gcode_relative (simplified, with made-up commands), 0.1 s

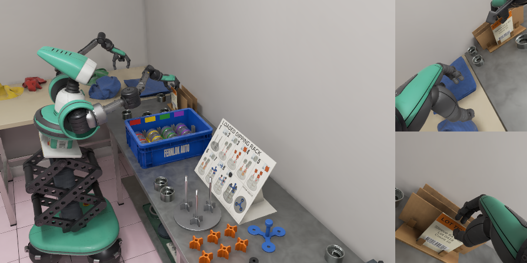R 720 135 157, 35 -1 -94, 94 -1 35, 17, tips 15 31 124, 23 63 125, 6 63 125, -10 40 66, -22 39 59. L 459 383 263, 0 0 -100, -100 0 0, 67, tips 15 -6 125, 24 -87 126, 6 -88 125, -10 -40 66, -21 -39 59. Base. Camera -99 -1885 1059, 39 78 -49, 90 -43 1

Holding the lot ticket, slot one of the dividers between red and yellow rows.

T1 G91 G1 X0.1 Y0.0 Z-0.4 A0.0 B0.0 C0.0 S8.7
T1 M100 (thumb) 0.0 1.1 0.0
T1 M100 (index) 0.0 -1.2 0.0
T1 M100 (middle) 0.0 -1.2 0.0
T2 G91 G1 X0.0 Y0.0 Z0.0 A0.0 B0.0 C0.0 S67.1
